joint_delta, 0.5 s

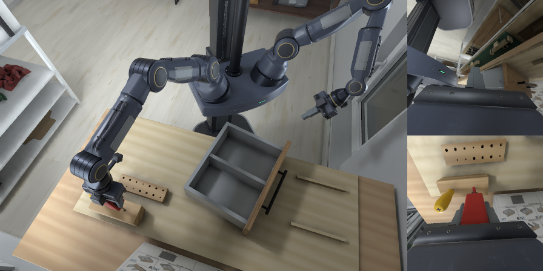R joints 44 39 -1 43 -13 76 -7, 458 -671 207, 11 -8 -99, 62 78 0, 42. L joints 49 34 38 116 -2 50 66, 350 174 107, -15 -65 -74, 97 -23 0, 0. Torso joints 560. Base. Camera 765 -458 988, -48 17 -86, 36 93 -2

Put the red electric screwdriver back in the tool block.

R513516502543502440502490 B500500500
